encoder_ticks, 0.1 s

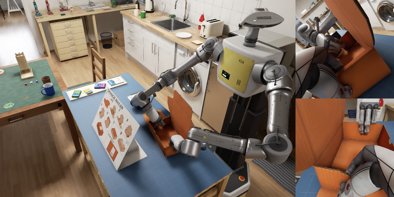R joints 35 30 -30 66 -91 93 134, 514 -126 30, -57 7 -82, 18 98 -5, 0, tips 18 43 121, 20 57 122, 7 49 68, -11 47 60. L joints 51 51 -63 99 111 -48 -63, 575 104 49, 2 -25 -97, 14 96 -25, 7, tips 17 -41 133, 25 -64 135, 6 -64 135, -11 -47 59. Torso joints 803. Base. Camera 1076 748 992, -37 -72 -59, -89 46 -1
2451,2384,1710,2796,1008,3110,3571,0,18,43,121,20,57,122,7,49,68,-11,47,60,2627,2628,1335,3171,3314,1507,1330,7,17,-41,133,25,-64,135,6,-64,135,-11,-47,59,803,0,0,2048

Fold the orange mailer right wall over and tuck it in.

2449,2382,1707,2789,1006,3110,3568,0,22,69,107,25,35,107,7,49,68,-11,47,60,2625,2605,1326,3129,3327,1484,1324,0,17,-46,132,25,-63,134,6,-62,134,-11,-46,61,801,0,0,2048
